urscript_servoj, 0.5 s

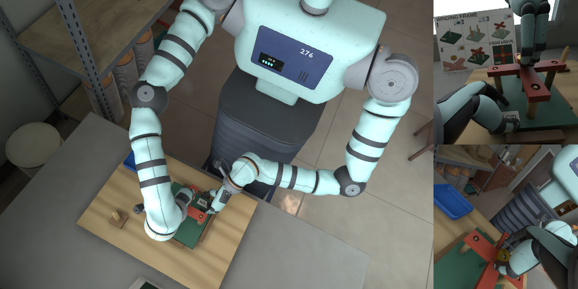R joints 72 20 -79 50 149 -121 -94, 448 -91 142, 0 0 -100, -100 6 0, 20, tips 12 23 104, 18 55 105, 3 57 105. L joints 30 19 -68 97 15 -75 140, 391 -48 63, 11 -58 -81, -93 -34 12, 18, tips 13 -18 104, 13 -61 105, 5 -37 62. Torso joints 338. Base. Camera 677 43 1041, -45 -14 -88, -46 88 10
servoj([1.2642, 0.3570, -1.3850, 0.8681, 2.6046, -2.1172, -1.6332]) # right
rq_move(190) # right
set_thumb([0.012, 0.023, 0.104]) # right
set_index([0.018, 0.055, 0.105]) # right
set_middle([0.003, 0.057, 0.105]) # right
servoj([0.5289, 0.3383, -1.1935, 1.6985, 0.2608, -1.3071, 2.4390]) # left
rq_move(198) # left
set_thumb([0.013, -0.018, 0.104]) # left
set_index([0.013, -0.061, 0.105]) # left
set_middle([0.005, -0.037, 0.062]) # left
set_torso([0.338])
set_base([0.000, 0.000, 0.0000])

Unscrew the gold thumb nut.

servoj([1.2993, 0.2832, -1.4694, 1.1080, 2.2899, -2.4314, -2.2324]) # right
rq_move(237) # right
set_thumb([0.013, 0.039, 0.099]) # right
set_index([0.017, 0.043, 0.101]) # right
set_middle([0.004, 0.048, 0.102]) # right
servoj([0.5286, 0.3365, -1.1950, 1.6903, 0.2666, -1.3038, 2.4377]) # left
rq_move(193) # left
set_index([0.011, -0.064, 0.106]) # left
set_middle([0.004, -0.037, 0.062]) # left
set_base([0.000, 0.000, 0.0004])
